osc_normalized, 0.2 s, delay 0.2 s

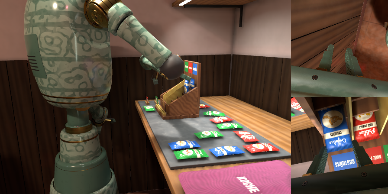R 479 -247 1013, 77 -46 -44, 52 86 0, 53. L 205 230 646, 16 58 -80, -57 -61 -56, 26. Base. Camera -414 -1008 1179, 62 75 -22, 77 -64 -2

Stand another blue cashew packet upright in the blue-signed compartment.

[-0.003, -0.001, -0.033, 0.000, 0.000, 0.000, 0.06, 0.000, 0.000, 0.000, 0.000, 0.000, 0.000, 0.52, 0.000, 0.000, 0.000]
